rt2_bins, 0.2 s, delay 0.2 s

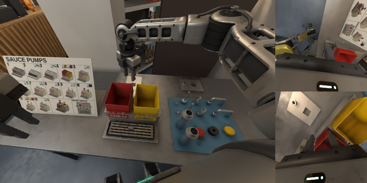R 510 -102 929, 0 0 -100, -88 -47 0, 45. L 280 200 1032, 0 0 -100, 92 -38 0, 22. Base. Head -17 49. Camera 115 -23 1266, 63 -19 -75, -29 -96 0

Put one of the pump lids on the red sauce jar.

0 144 117 108 126 129 62 152 128 128 128 128 128 128 204 128 128 128 128 128
